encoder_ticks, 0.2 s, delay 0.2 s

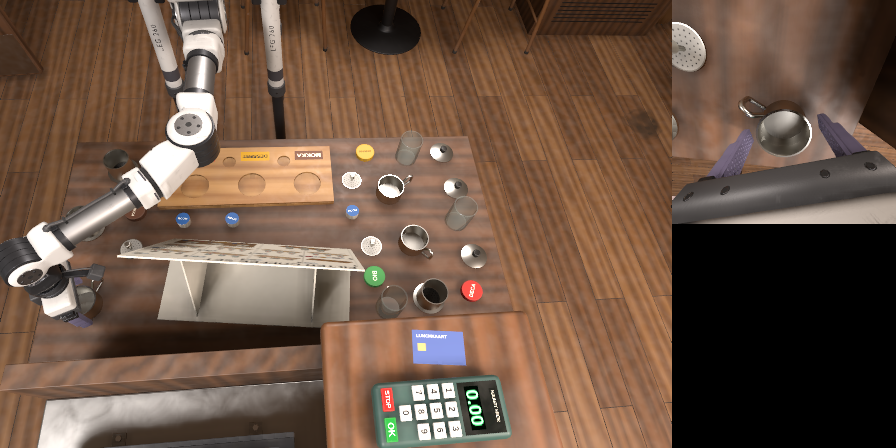R joints -7 90 90 59 -90 -89 16, 850 -260 34, 1 0 -100, 93 37 1, 90. Torso joints 631. Base. Camera 1150 193 973, -44 10 -89, 8 99 7
1974,3069,3075,2722,1028,1034,2226,90,631,0,0,2048

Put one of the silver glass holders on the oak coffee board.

1973,3061,3078,2723,1034,1043,2226,73,631,0,0,2048
